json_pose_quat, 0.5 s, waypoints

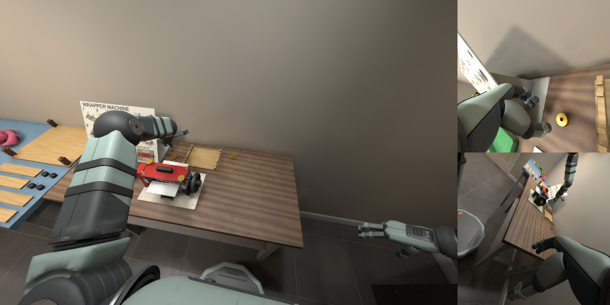R 299 -393 189, 0 0 -100, 42 91 0, 79, tips 13 -7 104, 20 85 106, 5 85 105, -9 34 55. L 623 425 95, -1 1 -100, -61 -79 0, 41, tips 12 -12 105, 20 -66 105, 6 -66 106, -8 -34 55. Base. Camera 131 13 685, 65 12 -75, 18 -98 0
{"right": {"position": [0.299, -0.393, 0.189], "rotation": [0.002, -0.217, -0.976, -0.001], "gripper": 0.079, "thumb": [0.013, -0.007, 0.104], "index": [0.020, 0.085, 0.106], "middle": [0.005, 0.085, 0.105], "ring": [-0.009, 0.034, 0.055]}, "left": {"position": [0.623, 0.425, 0.095], "rotation": [0.003, -0.947, 0.321, 0.005], "gripper": 0.041, "thumb": [0.012, -0.012, 0.105], "index": [0.020, -0.066, 0.105], "middle": [0.006, -0.066, 0.106], "ring": [-0.008, -0.034, 0.055]}, "base": [0.000, 0.000, 0.000]}

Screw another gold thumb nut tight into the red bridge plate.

{"right": {"index": [0.020, 0.084, 0.105]}, "left": {"position": [0.622, 0.422, 0.015], "rotation": [-0.002, -0.949, 0.316, 0.002], "thumb": [0.013, -0.013, 0.105], "index": [0.021, -0.066, 0.105], "ring": [-0.008, -0.034, 0.056]}}
